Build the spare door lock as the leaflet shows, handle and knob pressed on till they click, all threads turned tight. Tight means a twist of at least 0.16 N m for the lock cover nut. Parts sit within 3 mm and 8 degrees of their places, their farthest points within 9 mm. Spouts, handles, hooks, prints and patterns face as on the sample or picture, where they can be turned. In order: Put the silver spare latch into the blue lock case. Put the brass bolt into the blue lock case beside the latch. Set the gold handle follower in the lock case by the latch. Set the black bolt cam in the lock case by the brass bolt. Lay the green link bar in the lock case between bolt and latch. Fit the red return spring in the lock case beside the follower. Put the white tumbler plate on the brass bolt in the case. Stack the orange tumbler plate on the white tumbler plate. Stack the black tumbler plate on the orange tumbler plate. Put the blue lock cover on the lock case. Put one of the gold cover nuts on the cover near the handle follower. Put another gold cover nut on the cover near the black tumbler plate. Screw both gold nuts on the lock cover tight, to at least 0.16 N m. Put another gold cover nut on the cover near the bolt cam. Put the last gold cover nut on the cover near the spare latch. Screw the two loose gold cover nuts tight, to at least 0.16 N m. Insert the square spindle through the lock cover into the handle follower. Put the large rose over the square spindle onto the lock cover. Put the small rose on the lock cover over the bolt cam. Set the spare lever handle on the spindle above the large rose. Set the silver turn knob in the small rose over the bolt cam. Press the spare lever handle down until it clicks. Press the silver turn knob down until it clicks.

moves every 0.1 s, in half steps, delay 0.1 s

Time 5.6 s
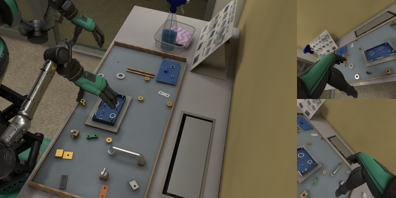C546 R470696437500600500600500500096t515488623i521606624m504606625r487607622l472604602e413679365 L451708532500600500400500498096t515512623i521394624m504394625r487393622l472396602e386724569

hold
B501504497
B505514488
B511527476
B517540465
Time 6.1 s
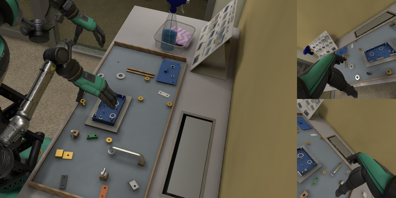C546 R470696437500600501600500498096t515488623i521606624m504606625r487607622l472604602e412679366 L453707532501600501400501500096t515512623i521394624m504394625r487393622l472396602e388724570

B521549457
B523555451
B524557449
B523556450
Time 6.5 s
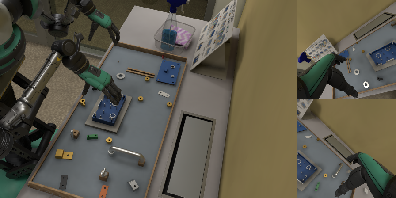C546 R474696445500600500599500485096t515488623i521606624m504606625r487607622l472604602e407679379 L469708541500600500401500513096t515512623i521394624m504394625r487393622l472396602e407724584

B521551455
B518542462
B513531472
B507518484
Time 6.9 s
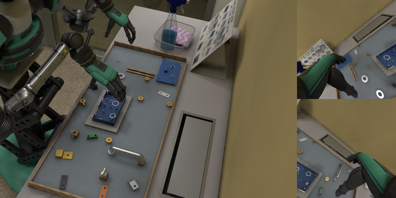C546 R478696450500600500597500474096t515488623i521606624m504606625r487607622l472604602e403679394 L484708546500600500403500524096t515512623i521394624m504394625r487393622l472396602e431724597

hold
hold
hold
hold
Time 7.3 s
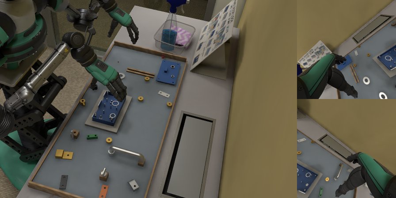C546 R478696450500600500596500471096t515488623i521606624m504606625r487607622l472604602e403679397 L487707545501600500404501527096t515512623i521394624m504394625r487393622l472396602e436724600

hold
hold
hold
hold
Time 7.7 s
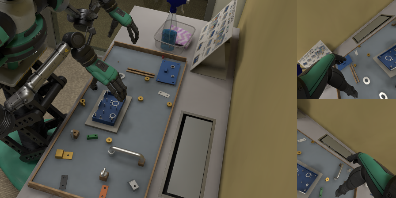C546 R479696450500600500596500472096t515488623i521606624m504606625r487607622l472604602e402679397 L488708546500600500404500527096t515512623i521394624m504394625r487393622l472396602e436724600

hold
Li499500500m500505500r500501500
Li497500500m500529496r500518501l500505503
Li496500500m501553477r501548490l503533506
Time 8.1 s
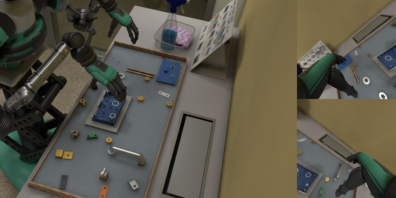C546 R479696450500600500596500472096t515488623i521606624m504606625r487607622l472604602e402679397 L487708546500600500404500527096t515512623i520394624m504398625r487395622l472396602e436724600

Li495500500m502551460r502562461l507560489
Lm502529456r502542450l507556460
Lm501510473r501516459l502528455
Ll500503472
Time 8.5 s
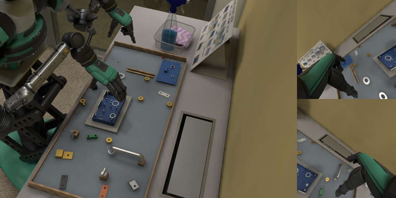C546 R479696450500600500596500472096t515488623i521606624m504606625r487607622l472604602e402679397 L487708546501600500404501527072t515512623i515395624m506455580r489459578l479462579e436724600

Lm500501497
Lr501500498l501500496
hold
Ll501500499
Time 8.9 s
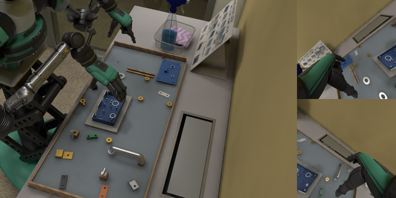C546 R479696450500600500596500472096t515488623i521606624m504606625r487607622l472604602e402679397 L487708546501600500404501527072t515512623i515395624m506457575r490460567l478461561e436724600

Ri499500500m500496500 Ll500500499
Ri497500500m500476497r500484501l500495502
Ri496500500m501450480r500456492l502471507
Ri495500500m502446456r502439465l506443491
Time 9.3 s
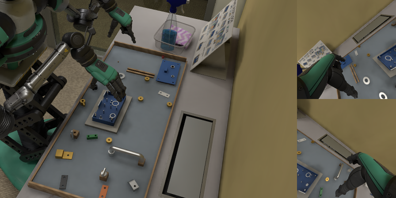C546 R479696450500600500596500472094t515488623i519606624m504589624r487596623l472600604e402679397 L487708546501600500404501527072t515512623i515395624m506457575r490460567l478461560e436724600

Rm502467457r503454448l507443463
Rm501489475l504469455
Rl500493469
Rm500499495l500500490
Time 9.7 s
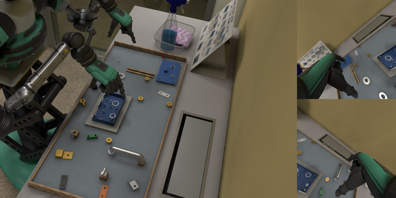C546 R479696450500600500596500471072t515488623i515605624m506544579r490539572l478538567e402679397 L487708546501600500404501527072t515512623i515395624m506457575r490460567l478461560e436724600

Rr500501496l501501495
Rr500501496l501501497
R499500498t500502501i500492502 L501500502t500498501i500508502
R494506489t500507502i500487502 L506504511t500493502i500513502e494492519
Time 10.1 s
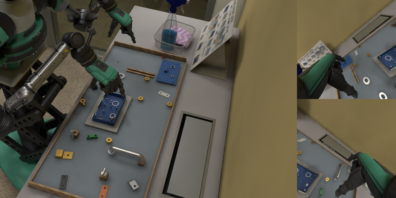C546 R479696450500600500596500472072t515488623i515605624m506543574r490540567l479539560e402679397 L487708546500600500404500527072t515512623i515395624m506457575r490460567l478461560e436724600

R488512473t500512501i500484501 L513508523t500488501i500516501e487482541
R477524449t500513501i500488500 L527516544t500487501i500512500e472470570
R467536427i500490500 L538524563i500510500e459460585
R459544413i500489500 L545528577i500511500e453470568
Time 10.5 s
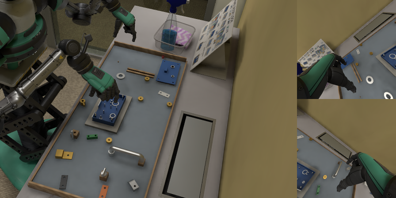C546 R475700442500600500596500472049t515502626i515587625m506543574r490540566l479539559e396679394 L492710552500600500404500527048t515498626i515413625m506457575r490460567l478461560e433721608

R457546407t500504498i500496500 L549528582500500500500t500496498i500505500e456488537
R459546404t500508499i500495500 L549528580t500492499i500505500
R459546406t500510500 L547528575t500490500
R460544408t500502500i500496499 L538524563t500498500i500504499
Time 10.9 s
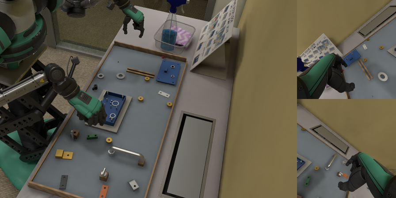C546 R467710423500600500596500472037t515509624i515578626m506543574r490540566l479539559e372674390 L502716569500600500404500527037t515491624i515422626m506457575r490460567l478461560e424717618

R462542414t501515499i502482497m500500498r500500498l500500499 L531518550t501485499i502517497m500500498r500500498l501500498
R466536425t500502500i500501500m500500501r499500500l500499500 L521512535t500498500i500499500m500499500r500500499l501500500
R474530439500498500500i500503501m500500501r500500501l500500501 L514508520i500497501m500500501
R482520457t499498500i499509501r500500501l500500501 L506502511t500502500i499492501m500500501l500500501
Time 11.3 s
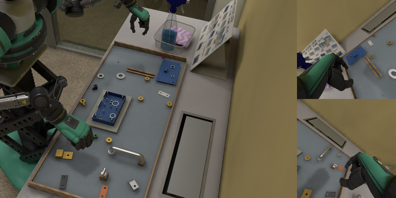C546 R459718406500600500596500472025t515517624i516571625m506543574r490540566l479539559e355665391 L507720579500600500404500527025t515483624i516428625m506456574r491460565l479461559e421717619

R488512474 Lt500499500
R493506488
L500500500
hold
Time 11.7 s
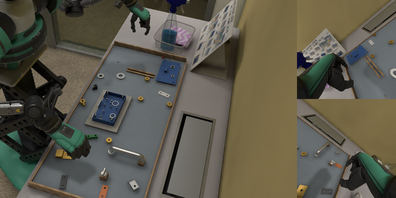C546 R457720402500600500596500473029t515516624i515577625m506543574r490540566l479539560e351662392 L508720580500600500404500527028t515483624i515424625m506457574r491460566l479461559e421717619

R500500500
R502500499t500498500i500502500
R512506498500494500500t500496500i500504500
R526516497500488500500
R553532493500476500500
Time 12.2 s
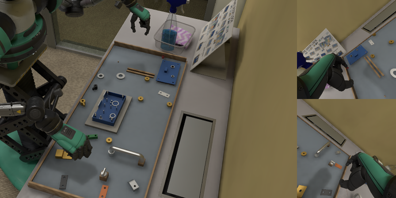C546 R459721401500600500597500476033t515514624i515580625m506543574r490540566l479539560e352662392 L508720580500600500404500527028t515483624i515424625m506457574r491460566l479461559e421717619

R575546490499464498500
R590554488499458498500
R593556487500456500500
R595556486500454500500e602564510
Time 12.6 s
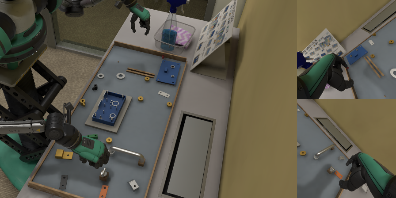C546 R472729399500600500600500497034t515513624i515581625m506543574r490540566l479539560e365673390 L508720580500600500404500527028t515483624i515424625m506457574r491460566l479461559e421717619

R595556486499454498500
R595554486499456496500
R591556488499456498500
R582550487497460499500
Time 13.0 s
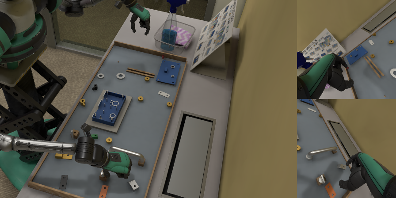C546 R494743396500600501594500533034t515513624i515581625m506543574r490540566l479539560e387687394 L508720580500600500404500527028t515483624i515424625m506457574r491460566l479461559e421717619

R569546490497468499500
R547538494499478498500
R527532499499486498500
R512526498
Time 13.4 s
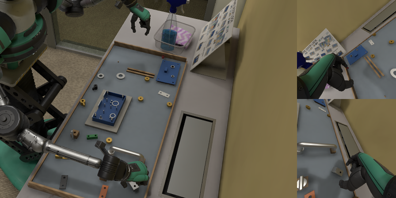C546 R507752394500600502585499552034t515513624i515581625m506543574r490540566l479539560e409692406 L508720580500600500404500527028t515483624i515424625m506457574r491460566l479461559e421717619

R504522499
R499514498
hold
hold
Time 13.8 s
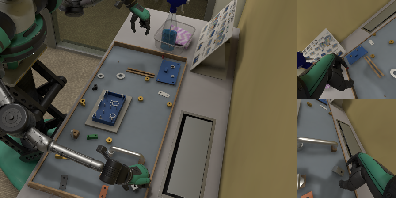C546 R507756394500600501585499553034t515513624i515581625m506543574r490540566l479539560e413693409 L508720580500600500404500527028t515483624i515424625m506457574r491460566l479461559e421717619

R500498500
R500500500t501503500i500498500
R502510499t501506500i500495500
R503522497498500501500t500506500
R504528499i500495500
R502524499t500504500i500495500
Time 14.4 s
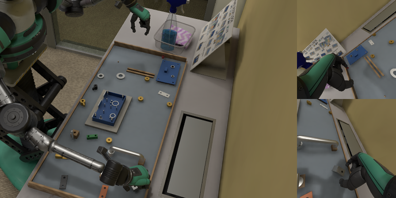C546 R508759394500600501585500553028t515517624i515577625m506543574r490540566l479539560e415694410 L508720580500600500404500527028t515483624i515424625m506457574r491460566l479461559e421717619

R500514500i500495500
Rt500503500i500495500
Rt500504500i500495500
Ri500495500
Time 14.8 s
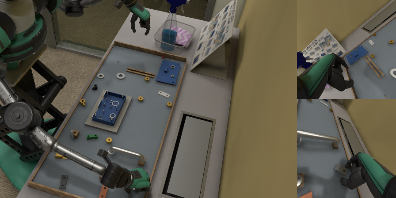C546 R508762394500600500585500553021t515521624i515571625m506543574r490540566l479539560e417695412 L508720580500600500404500527028t515483624i515424625m506457574r491460566l479461559e421717619

Rt500504500i500495500
Rt500504500i500495500
Rt500504500i500495500
Rt500504500i500495500
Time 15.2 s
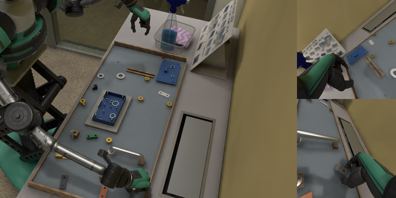C546 R508762394500600500585500553014t515526624i516566626m506543574r490540566l479539560e417695412 L508720580500600500404500527028t515483624i515424625m506457574r491460566l479461559e421717619

Rt499504500i500494500
Rt500504499i501495498
Rt501514496i502486495m500500497r500500497l500500498
Rt503523492i504478491l501500497
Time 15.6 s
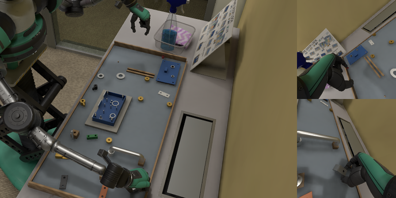C546 R508762394500600500585500553010t515527625i515562626m506543574r490540566l479539560e417695412 L508720580500600500404500527028t515483624i515424625m506457574r491460566l479461559e421717619

Rt503525491i504476490m500500497r500500497
Rt503525491i504475490m500500497r500500497l501501497
Ri503475489m500500497r500500497
Rm500500497r500500497l500500498
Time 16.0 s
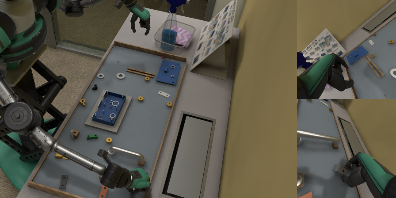C546 R508762393500600500585500553008t515530624i516561625m506544571r490540563l479539556e417695412 L508720580500600500404500527028t515483624i515424625m506457574r491460566l479461559e421717619

Rm500500497r500500497l500500498
R501498502
Rm500500497r500501497l500501498
R500498500
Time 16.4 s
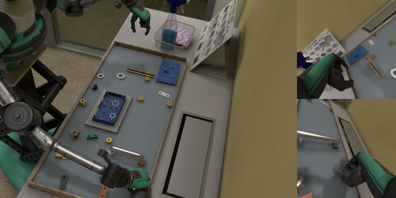C546 R508762394500600500585500553008t515529624i515561625m506544567r490540559l479540553e417695412 L508720580500600500404500527028t515483624i515424625m506457574r491460566l479461559e421717619

Rm500500497l500501498
hold
R500490500m500501498r499501499l500501499
R499474503
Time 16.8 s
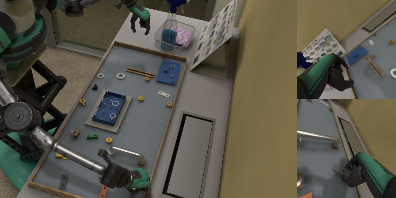C546 R508762394500600500585500553008t515529624i515561625m506544564r490541557l478541551e417695412 L508720580500600500404500527028t515483624i515424625m506457574r491460566l479461559e421717619

R497454514500496500500
R488436538500492500500r500502499
R477432566502486499500e447486455
R468444588502482499500e449488459
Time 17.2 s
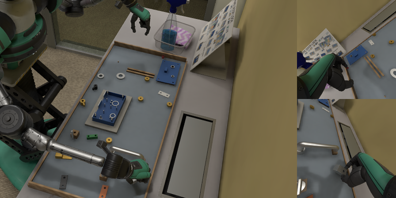C546 R507752399500600500583500556009t515529624i515561625m506545563r490542556l478542551e412693408 L508720580500600500404500527028t515483624i515424625m506457574r491460566l479461559e421717619

R467460602501480502500
R467474608501478502500
R468480610503476501500
R464488611503476501500
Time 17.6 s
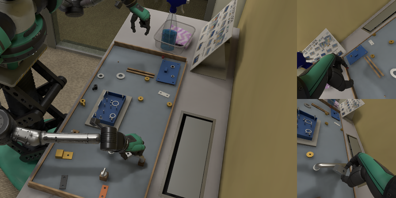C546 R500744420500600499573500568009t515529624i515561625m506545563r490543556l478542551e402692401 L508720580500600500404500527028t515483624i515424625m506457574r491460566l479461559e421717619

R464492611500476500500
R465494609500478500500e500502500
R466496610503478501500e506504504
R466498610503476501500e512508509
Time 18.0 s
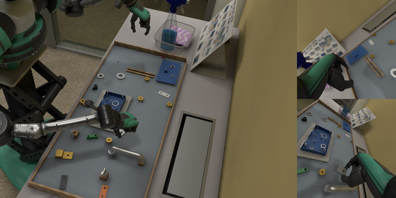C546 R493743443500600499561501579009t515529624i515561625m506545563r490543556l478542551e401693401 L508720580500600500404500527028t515483624i515424625m506457574r491460566l479461559e421717619

R464500611500476500500
R463500609500476500500
R465500609500478500500
R466502610500478500500
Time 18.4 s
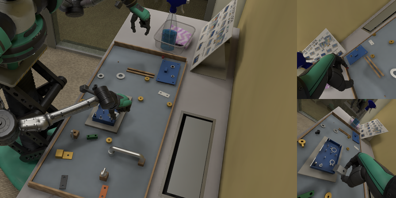C546 R485743466500600499546501589009t515529624i515561625m506545563r490543556l478542551e404695403 L508720580500600500404500527028t515483624i515424625m506457574r491460566l479461559e421717619

R465502609501478502500
R466504606501478502500
R469508596500480500500e534512534
R474510580500482500500e529510532
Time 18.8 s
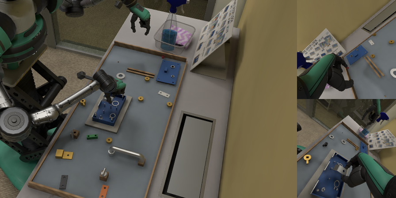C546 R479744486500600499533501594009t515529624i515561625m506545563r490543556l478542551e411699410 L508720580500600500404500527028t515483624i515424625m506457574r491460566l479461559e421717619

R482514556502488499500e520510525
R490526531502494499500
R496532512
R499528503500498500500
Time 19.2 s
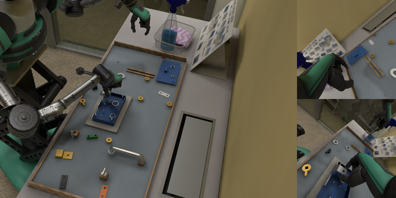C546 R475747499500600499525501597009t515529624i516561625m506545563r490543556l478542551e415701415 L508720580500600500404500527028t515483624i515424625m506457574r491460566l479461559e421717619

R500518500
R500508500
hold
hold
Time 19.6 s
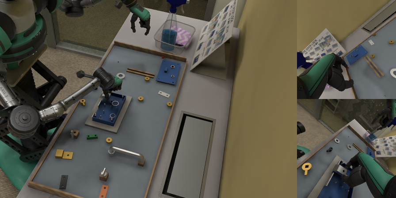C546 R475752499500600499524501597009t515529624i516561625m506545563r490543556l478542551e415703416 L508720580500600500404500527028t515483624i515424625m506457574r491460566l479461559e421717619

hold
R497502497503502508500
R496504495505502513500
R497504497
R500502500
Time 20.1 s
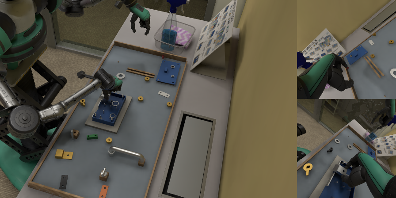C546 R475753498496600501525500597009t515529624i516561625m506545563r490543556l478542551e415703416 L508720580500600500404500527028t515483624i515424625m506457574r491460566l479461559e421717619

R501504502
R500504500
R500506500
R499510498
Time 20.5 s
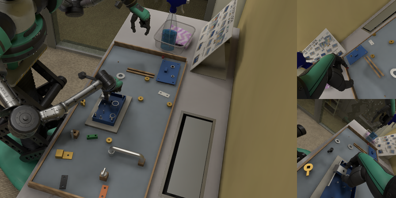C546 R475754499494600501525500597009t515529624i516561625m506545563r490543556l478542551e415704417 L508720580500600500404500527028t515483624i515424625m506457574r491460566l479461559e421717619

R500512500
R499512498
R498512501
R498510501
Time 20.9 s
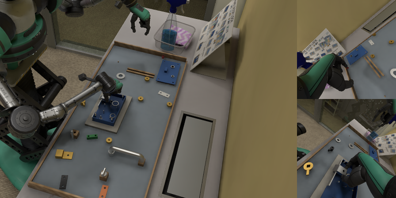C546 R475756498494600501525500597009t515529624i516561625m506545563r490543556l478542551e414705417 L508720580500600500404500527028t515483624i515424625m506457574r491460566l479461559e421717619

hold
hold
hold
R499500498t502513496i502487496
Rt500499500i500499500
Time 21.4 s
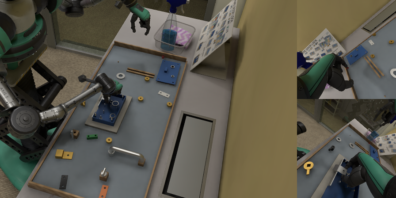C546 R475757499494600501525500597009t515529624i516561625m506545563r490543556l478542551e414705417 L508720580500600500404500527028t515483624i515424625m506457574r491460566l479461559e421717619

Ri500501500
Rt500499500i500501500
Rt500499500i500502500
Rt500498500i500502500
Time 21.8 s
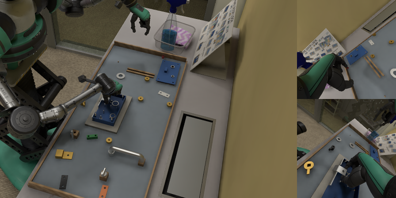C546 R475758498494600501525500597012t515527624i516564626m506545563r490543556l478542551e414705417 L508720580500600500404500527028t515483624i515424625m506457574r491460566l479461559e421717619

Rt500496500i500505500m500499504r500498504l501498502
Rt500498500r500499504l500499503
Rm500499508r500498507l500498506
Rm500500506l500500504
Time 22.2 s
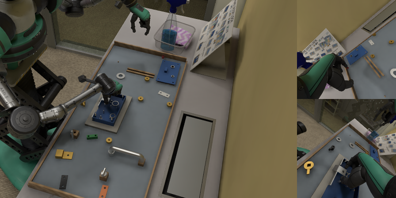C546 R475758498494600501525500597017t515524624i516568626m506544566r490542559l478540553e414705417 L508720580500600500404500527028t515483624i515424625m506457574r491460566l479461559e421717619

Rm500500506r500500503
Rm500500502r500500502l501500502
R500492500m500500502r500500502
R500478500
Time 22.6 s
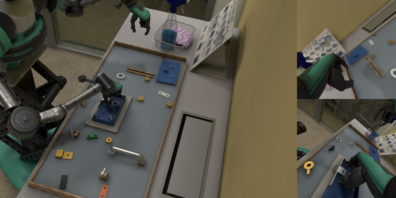C546 R475758498494600501525500597017t515524624i516569626m506543573r490541564l478540557e414705417 L508720580500600500404500527028t515483624i515424625m506457574r491460566l479461559e421717619

R500468500r500500502l500500501
R498470501l500499501
R500480500
R500490500
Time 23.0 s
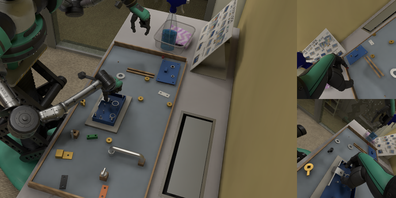C546 R475752498495600501525500597017t515524624i516569626m506543574r490541566l478539559e415704416 L508720580500600500404500527028t515483624i515424625m506457574r491460566l479461559e421717619

hold
hold
hold
hold
R494490489501506502500t500498500i500502499
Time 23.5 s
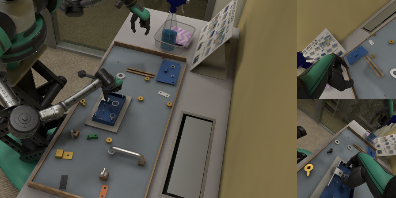C546 R475751498494600501525500597017t515524624i516569626m506543574r490541566l478539559e415703416 L508720580500600500404500527028t515483624i515424625m506457574r491460566l479461559e421717619

R486482473501516504500t500492500i500508499
R470480443503530508500t500487500i499513500
R454484417503544509500t500488500i499511500
R446490400506552511500t500493500e395466422
